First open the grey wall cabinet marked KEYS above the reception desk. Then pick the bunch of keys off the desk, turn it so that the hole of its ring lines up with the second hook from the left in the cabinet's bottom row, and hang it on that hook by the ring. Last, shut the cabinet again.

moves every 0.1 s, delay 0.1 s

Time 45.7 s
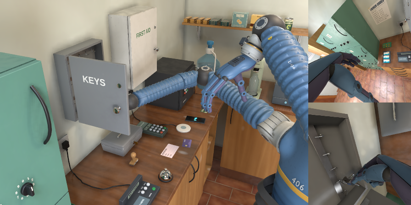C528 R410677578403477495477592531000t516532644i515545642m506535572r491534562e573654626 L553598437500600500594500533116t515527639i523389642m506389642r489389637e597595333

Rt500499500i500501500m500500499
Rm500500499
Rt500499500i500501499m500500499
Rt499498500
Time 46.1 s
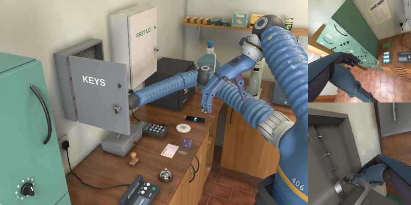C528 R409677578403477495477592531000t517531644i515547643m506535572r491534562e573654626 L553598437500600500594500533116t515527639i523389642m506389642r489388637e597595333

Rt499496501i500503500
Rt498492501i500509500m500499502r500499502
Rt498492500i500511499m500499504r500498505
Rt499496500i500506500m500500506r500498506
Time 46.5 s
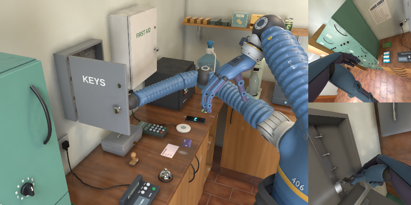C528 R409677578403477495477592531000t517528645i515551643m506534573r491533563e573654626 L553598437500600500594500533116t515527639i523389642m506389642r489388637e597595333

Rt499499499m501501506r500499506
R502498499i499500500
R504498498t499505500i500495498m500501502r500500501
R505499498t499509500i501490497m500501498r500500496
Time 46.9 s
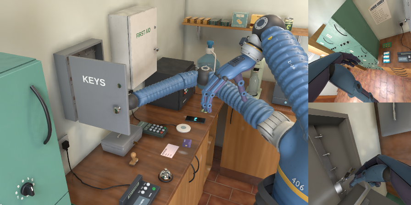C528 R410677578403477495477592531006t517525644i515557642m507534578r491531571e573654626 L553598437500600500594500533116t515527639i523389642m506389642r489389637e597595333

R507499497t498500500i500501500m500500502r501500500
R510499496t498503500i500499500m500500502r500500501
R514499495t498498500i499504502m500500503
R520498492
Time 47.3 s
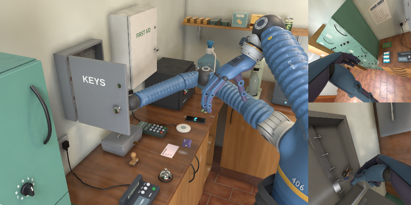C528 R412677577403477495477592531001t517528645i516554641m506534578r492531570e575656627 L553598437500600500594500533116t515527639i523389642m506389642r489388637e597595333

R525496490
R528494490t499499499m500500503
R527494490
R521494492
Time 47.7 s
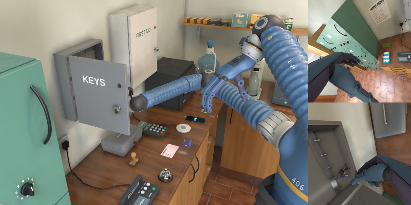C528 R423677573403478495477592531003t516527644i515556643m506534578r491531570e581664632 L553598437500600500594500533116t515527639i523389642m506389642r489388637e597595333

R514496494t499499499m500500503
hold
hold
hold
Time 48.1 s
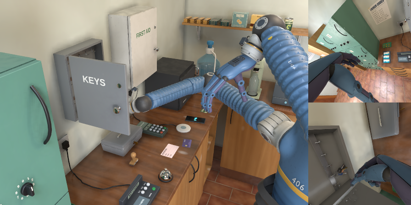C528 R427676572403477495477592531001t517529644i515556643m506534580r491531570e583667632 L553598437500600500594500533116t515527639i523389642m506389642r489388637e597595333

hold
hold
R508497495499502500500
R516496490498504500500
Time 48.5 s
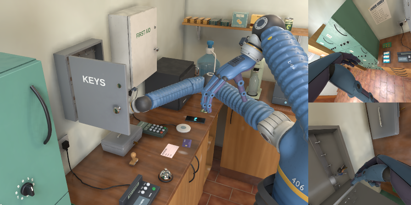C528 R427676572403477495477592531001t517529644i515556643m506534580r491531570e583667632 L553598437500600500594500533116t515527639i523389642m506389642r489389637e597595333

R526495483497508499500
R535495477495511499500t499497498
R541495472494513499500
R544495470493514499500
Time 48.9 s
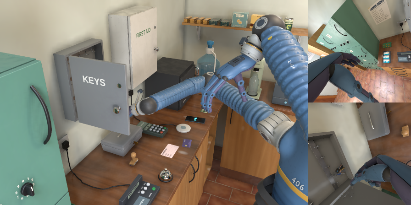C528 R439675565403479509482594528000t517531644i515556643m506534580r491531570e582664632 L553598437500600500594500533116t515527639i523389642m506389642r489389637e597595333

R544494470493515499500e485475490
R544495470493515499500e482472487
R544495470493515498500t498494499e480468484
R544494470493515498500
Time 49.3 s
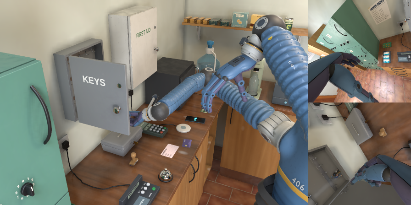C528 R455674555406482529488597523000t517533644i515556643m506534581r491531570e577656628 L553598437500600500594500533116t515527639i523389642m506389642r489389637e596595333

R544495470493515498500
R543494470493515499500
R541494470493515499500
R536495469494514498500e474468470
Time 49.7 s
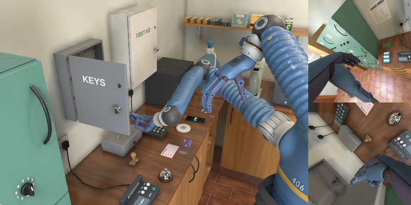C528 R473673544414488549494599515000t517531644i515556643m506534581r491531570e568641620 L553598437500600500594500533116t515527639i523389642m506389642r489388637e596595333

R523495467494512498500e472466463
R510497465495511499500e474453457
R497497463496510499500e475445447
R489497462496509499500e478446442
